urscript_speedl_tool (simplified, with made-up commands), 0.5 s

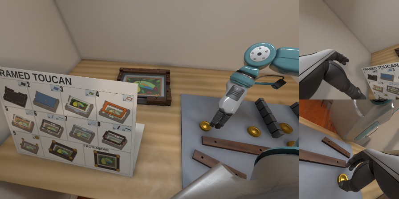R 250 382 237, -1 100 0, -69 -1 -72, 42, tips 15 18 124, 23 75 126, 7 75 125. L -297 -25 77, -15 95 27, 44 31 -84, 96, tips 15 12 123, 21 -106 124, 4 -106 125. Base. Head -28 49. Camera 458, 0 75 66, 100 0 0

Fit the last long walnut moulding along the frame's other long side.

right: speedl(in_tool([0.122, 0.017, 0.037, 0.01, -0.01, -0.71]), a=5)
right: rq_move(143)
right: set_thumb([0.000, 0.000, 0.000])
right: set_index([0.000, 0.000, 0.000])
right: set_middle([0.000, 0.000, 0.000])
left: speedl(in_tool([0.000, 0.000, 0.000, 0.00, 0.00, 0.00]), a=5)
left: rq_move(0)
left: set_thumb([0.000, 0.000, 0.000])
left: set_index([0.000, 0.000, 0.000])
left: set_middle([0.000, 0.000, 0.000])
set_base([0.000, 0.000, 0.000])
set_head([0.00, 0.00])
